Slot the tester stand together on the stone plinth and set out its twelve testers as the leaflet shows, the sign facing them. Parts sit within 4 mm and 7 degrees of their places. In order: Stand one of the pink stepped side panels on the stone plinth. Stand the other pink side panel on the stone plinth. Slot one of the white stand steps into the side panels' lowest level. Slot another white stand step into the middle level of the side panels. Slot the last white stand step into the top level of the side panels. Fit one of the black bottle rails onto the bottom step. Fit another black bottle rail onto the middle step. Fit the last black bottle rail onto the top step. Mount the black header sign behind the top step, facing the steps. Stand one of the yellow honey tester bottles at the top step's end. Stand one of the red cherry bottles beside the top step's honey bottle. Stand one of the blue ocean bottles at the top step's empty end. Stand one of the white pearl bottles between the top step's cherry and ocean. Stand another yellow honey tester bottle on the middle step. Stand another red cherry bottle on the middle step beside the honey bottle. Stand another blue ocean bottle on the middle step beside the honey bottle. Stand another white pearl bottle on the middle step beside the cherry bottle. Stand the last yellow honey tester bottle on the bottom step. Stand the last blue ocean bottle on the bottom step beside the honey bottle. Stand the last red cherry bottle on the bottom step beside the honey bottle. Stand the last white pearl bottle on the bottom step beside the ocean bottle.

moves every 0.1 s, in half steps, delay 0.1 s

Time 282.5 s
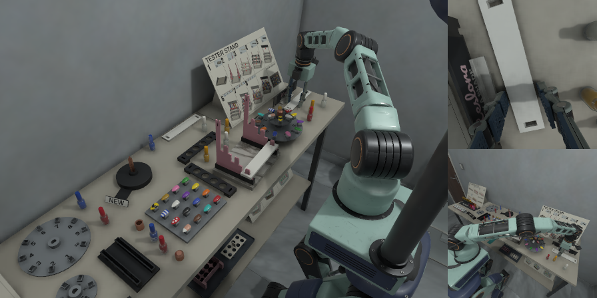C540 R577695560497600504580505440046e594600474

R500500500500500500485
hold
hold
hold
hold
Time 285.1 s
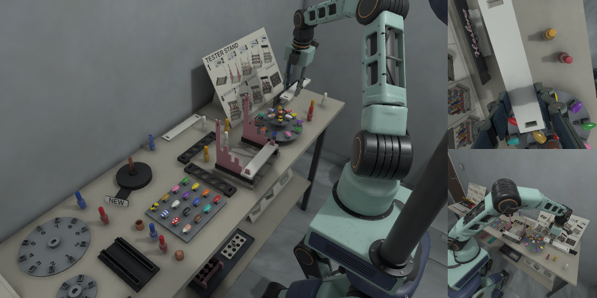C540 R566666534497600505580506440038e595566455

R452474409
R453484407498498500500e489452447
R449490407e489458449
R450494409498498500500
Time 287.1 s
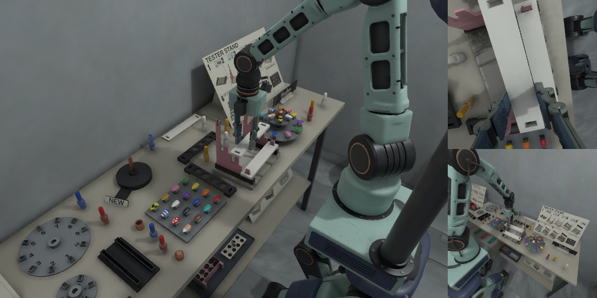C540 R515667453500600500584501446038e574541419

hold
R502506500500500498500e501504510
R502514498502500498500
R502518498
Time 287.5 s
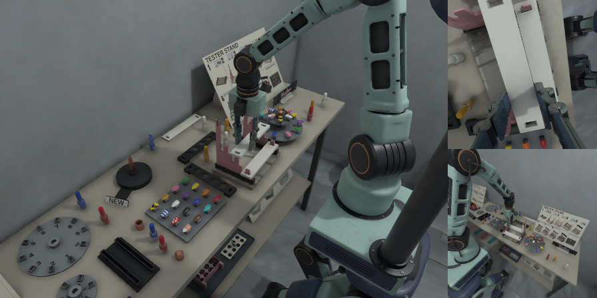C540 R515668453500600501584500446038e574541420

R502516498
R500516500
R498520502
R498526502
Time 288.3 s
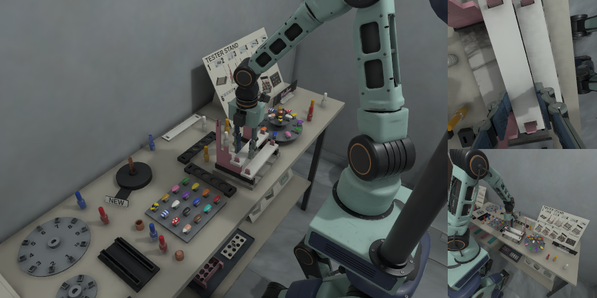C540 R515677453500600501584501446038e570544425

hold
hold
R500504500500500498512
hold
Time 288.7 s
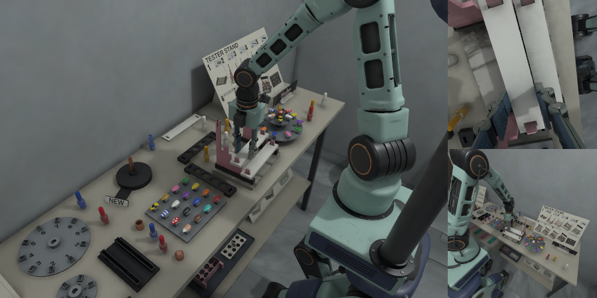C540 R515677453500600501584501446041e570544425

hold
hold
R500490500
R500474500
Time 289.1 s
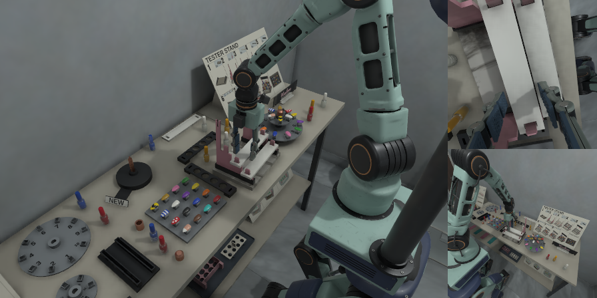C540 R515677453501600501584500446050e570544425

R491466509
R475470526500502502500
R458484544500504504465
R444502559502506504500e479530550
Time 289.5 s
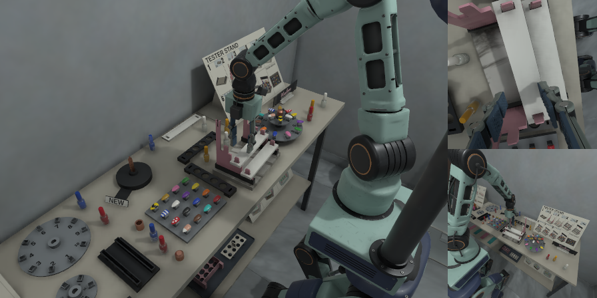C540 R510671458499600502583502444049e570545425

R433516570504508504500
R430520576502506504500
R431520574502504504500
R433522574
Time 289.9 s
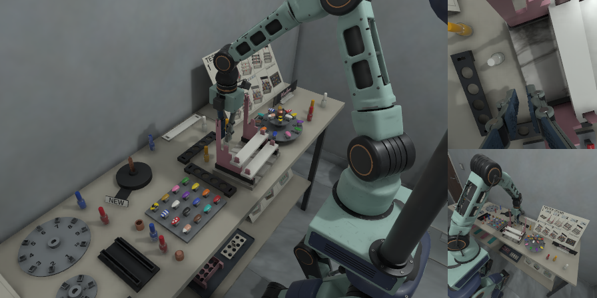C540 R495674473497600502580504441015e562555439

R433524574e457560550
R432524576e455566548
R433522574e454570542
R431522574504502502500e450574537
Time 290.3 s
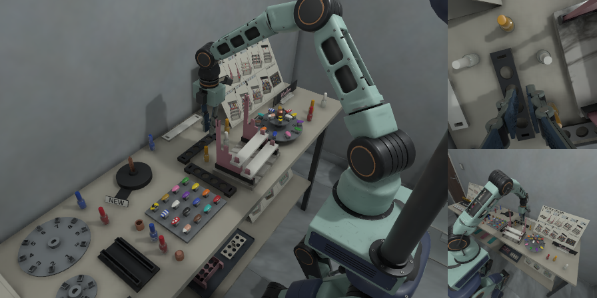C540 R481679489497600502580504440015e551570449

R433522574
R433522574
R435522570
R442520563
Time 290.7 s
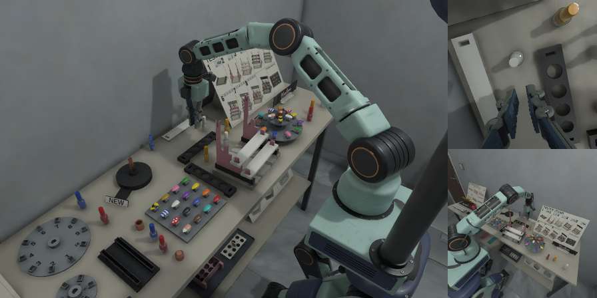C540 R468683503496600503579505439015e542584454

R453516550
R469510533504500502500
R482504518
R493500507502500502500
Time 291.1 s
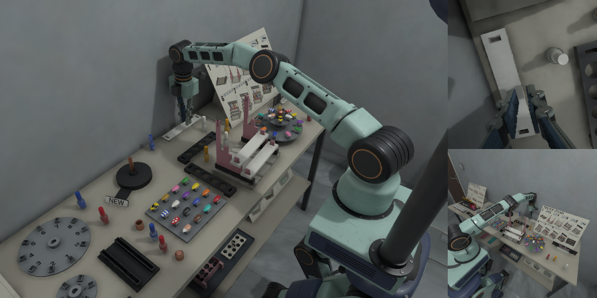C540 R459686513495600504579506439015e530606454

R498500502
hold
hold
R500516500
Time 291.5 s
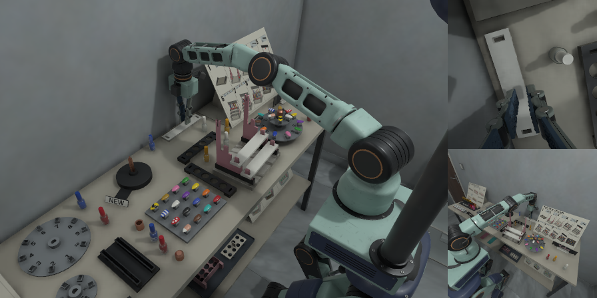C540 R459686513495600504579506439015e530606454

R500532500
R500536500502500502500
R502528500
R502518500
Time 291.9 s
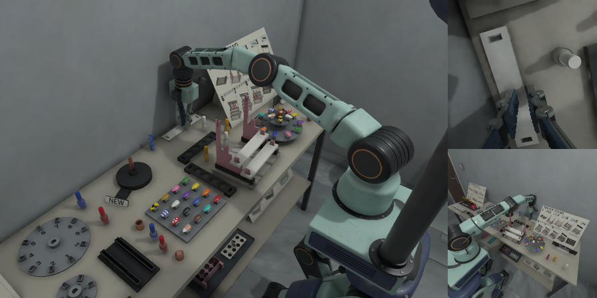C540 R459692513494600505579507440015e530607455

R500514500
R507508495
R513504491
R515504489
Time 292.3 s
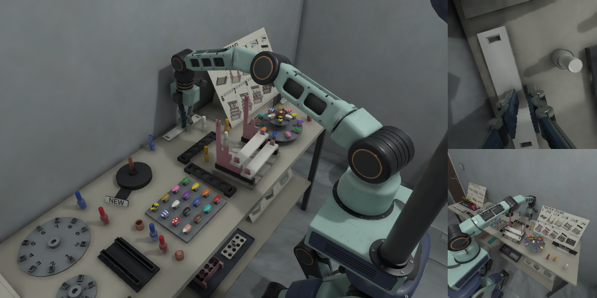C540 R460694512494600505579508440015e531606456

R515504489
R515504487
R515504487
R515504489
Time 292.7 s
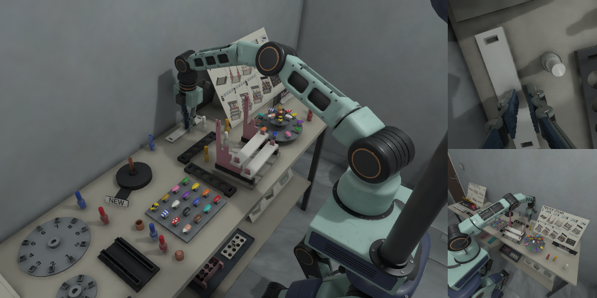C540 R463694510494600505579508440016e535598456

R513502491498500498535e514490503
R509490493
R498478496
R482468494
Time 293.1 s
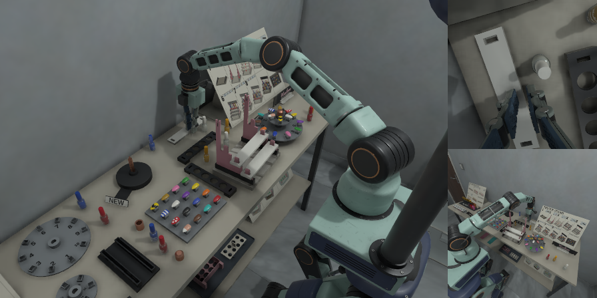C540 R465692508494600504579507440015e537596456

R469472489498500498500
R467478487
R475484492
R486490497
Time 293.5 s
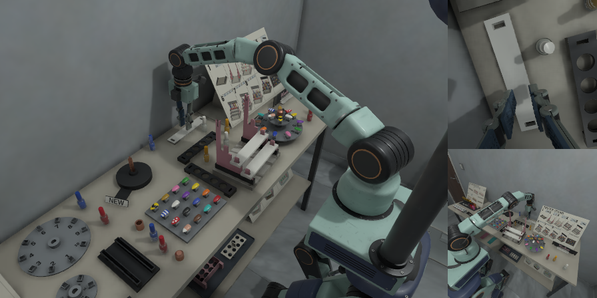C540 R459687506495600504579506439035e532599454

hold
hold
hold
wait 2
R491508489500498500500
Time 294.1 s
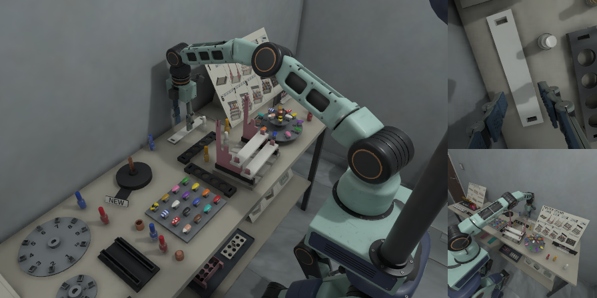C540 R458686506495600504579506439051e531599453

R484516480500496498500
R486526483
R494528495
R498524500
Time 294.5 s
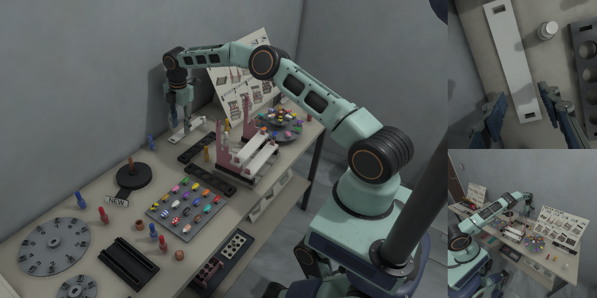C540 R456690503496600504580505441051e529602452

R498518500
R498518500
R500516500
hold
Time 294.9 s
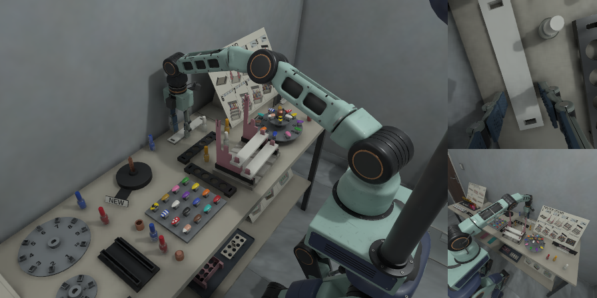C540 R456695503496600504580505441051e528604452

R500502500
hold
R500500500500500500481
hold
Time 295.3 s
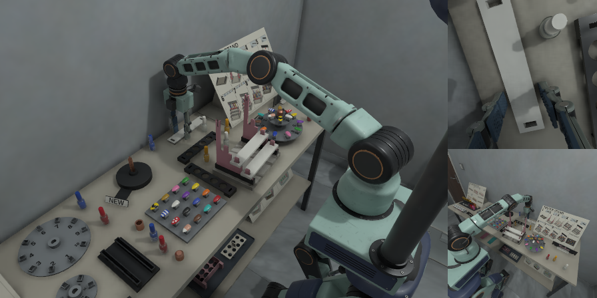C540 R455695503496600504580505441051e528604452

hold
hold
hold
hold
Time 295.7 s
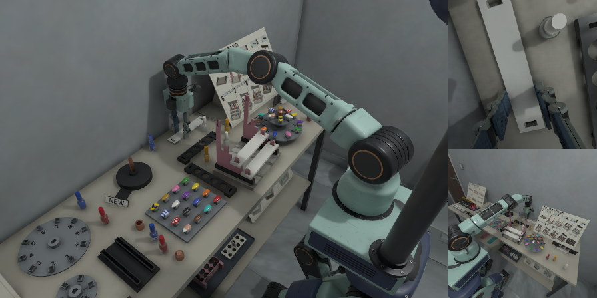C540 R455695503496600504580505441038e528604453

R500494500498500500492
R500482500
R500470500
R498460500
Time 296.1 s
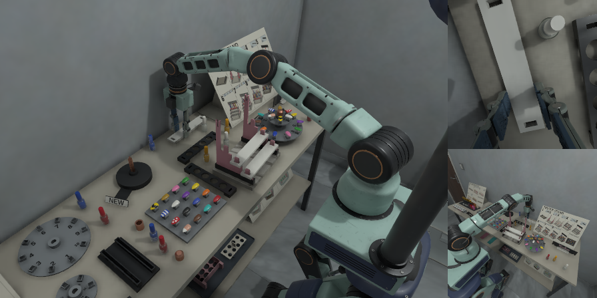C540 R456692503496600503580505441038e529603452

R500462500
R500470500
R500480500
hold
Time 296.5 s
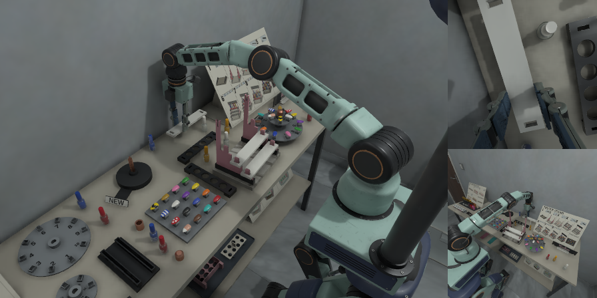C540 R456685503496600503580505441038e529600452

hold
hold
hold
R504482496
R511460493
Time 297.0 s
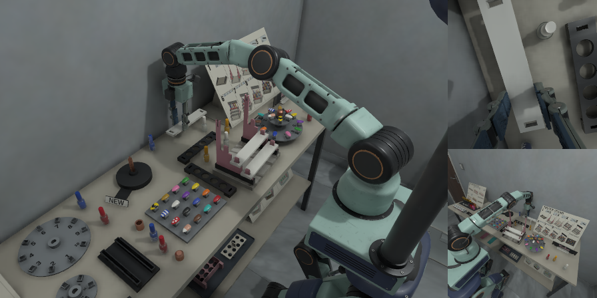C540 R456684503496600503580505441038e529599451

R519430488e532442499
R524412482
R528400481
R528402481
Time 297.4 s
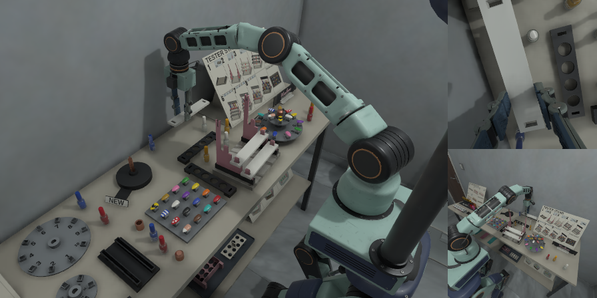C540 R460669500496600503580505441038e535588451

R526400480
R526398478
R533404475
R539408472
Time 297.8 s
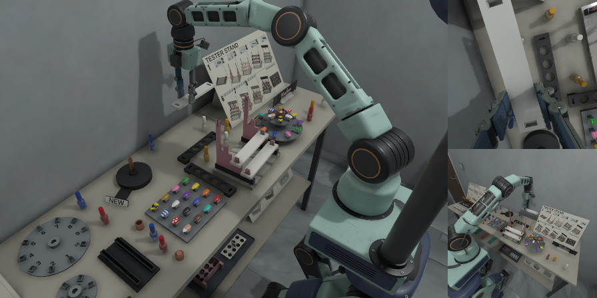C540 R467645495496600503580505441038e543571445

R550420463e553436471
R561434456e564432466
R573452449498498498500e570430457
R580472443e571434449
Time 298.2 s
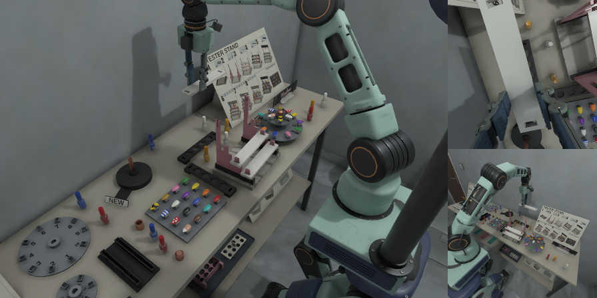C540 R480630486496600503581505441038e557556437

R584492440498498498500e570438440
R586502438498498498500e565444434
R584508438498498496500e555452431
R582516440
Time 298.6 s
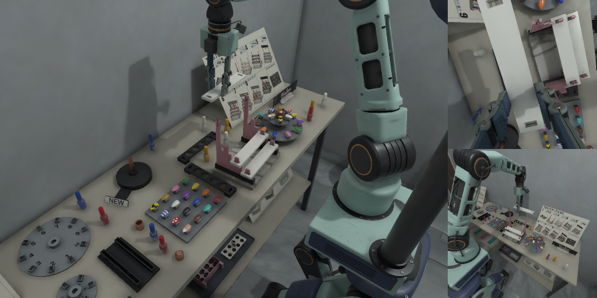C540 R498630472497600503582504443038e572543422

R574530441498498498500
R566546442496498498500
R541568452496498496500
R516586463498496496500
